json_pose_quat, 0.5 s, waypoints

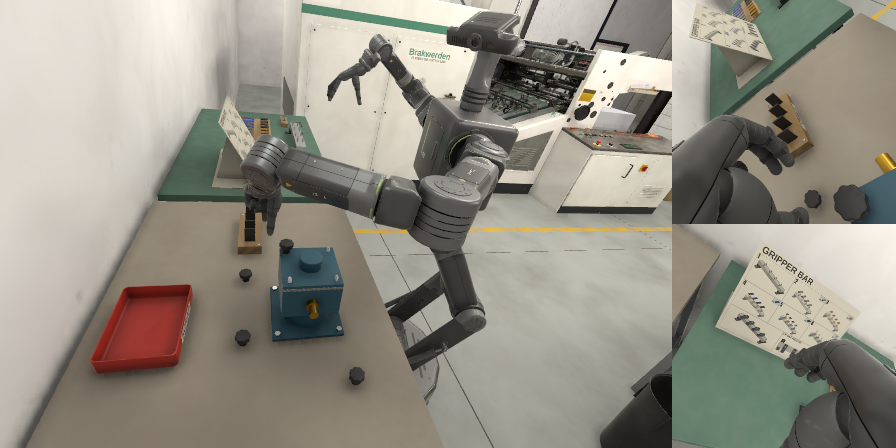R 332 -384 366, 0 0 -100, 100 0 0, 96, tips 15 -12 123, 21 106 124, 4 106 125, -13 107 122, -28 104 102. L 487 321 220, 1 0 -100, -25 97 0, 40, tips 15 -19 125, 23 -74 125, 6 -74 125, -10 -40 66, -22 -39 59. Base. Camera 373 945 641, -5 -84 -54, -99 -2 13
{"right": {"position": [0.332, -0.384, 0.366], "rotation": [0.000, 0.707, 0.707, -0.001], "gripper": 0.096, "thumb": [0.015, -0.012, 0.123], "index": [0.021, 0.106, 0.124], "middle": [0.004, 0.106, 0.125], "ring": [-0.013, 0.107, 0.122], "little": [-0.028, 0.104, 0.102]}, "left": {"position": [0.487, 0.321, 0.220], "rotation": [0.003, -0.126, 0.992, 0.000], "gripper": 0.040, "thumb": [0.015, -0.019, 0.125], "index": [0.023, -0.074, 0.125], "middle": [0.006, -0.074, 0.125], "ring": [-0.010, -0.040, 0.066], "little": [-0.022, -0.039, 0.059]}, "base": [0.000, 0.000, 0.000]}

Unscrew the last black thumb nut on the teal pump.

{"right": {"position": [0.333, -0.385, 0.365]}, "left": {"position": [0.459, 0.332, 0.220], "rotation": [0.002, 0.370, 0.929, 0.000], "thumb": [0.015, -0.020, 0.125], "little": [-0.021, -0.039, 0.059]}}
